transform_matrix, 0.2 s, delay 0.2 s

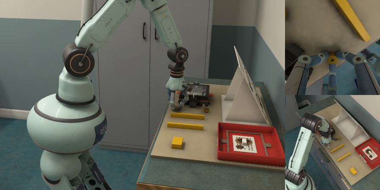R 360 214 27, 0 1 -100, -96 -29 0, 21, tips 0 -19 146, 17 9 146, -16 9 146. Base. Camera 509 -1284 617, -19 92 -33, 98 20 1
matrix: 0.286 -0.958 0.000 0.360 -0.958 -0.286 0.012 0.214 -0.012 -0.003 -1.000 0.027; gripper: 0.021; thumb: 0.000 -0.019 0.146; index: 0.017 0.009 0.146; middle: -0.016 0.009 0.146
base: 0.000 0.000 0.000

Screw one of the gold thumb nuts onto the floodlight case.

matrix: 0.286 -0.958 0.000 0.360 -0.958 -0.286 0.012 0.215 -0.012 -0.003 -1.000 0.049; gripper: 0.006; thumb: 0.000 -0.005 0.140; index: -0.001 -0.001 0.136; middle: 0.004 -0.002 0.135
